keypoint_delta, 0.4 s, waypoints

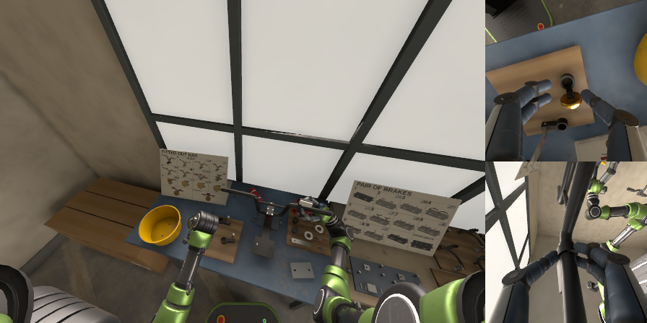R 256 640 376, -92 -39 5, -20 36 -91, 19, tips 0 -18 144, 12 19 146, -12 17 144. L -196 796 312, 0 100 1, -82 0 57, 44, tips 0 31 146, 12 -30 147, -12 -30 147. Base. Camera 1653, 0 69 72, 100 1 0

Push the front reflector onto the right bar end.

R494499499497508490503497517t500533481i500472487m500476491 L498501501504500497496500502i500501500m500500500 B500500500
